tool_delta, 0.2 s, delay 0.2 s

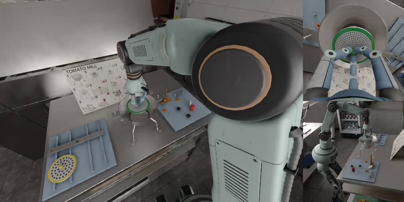R -70 415 402, 1 100 0, -96 1 -29, 8, tips 0 -12 146, 10 6 146, -10 6 147. Base. Camera 632, 0 71 70, 100 0 0

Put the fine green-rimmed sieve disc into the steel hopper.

R498502566500499500505t500520489i477487483m525483480
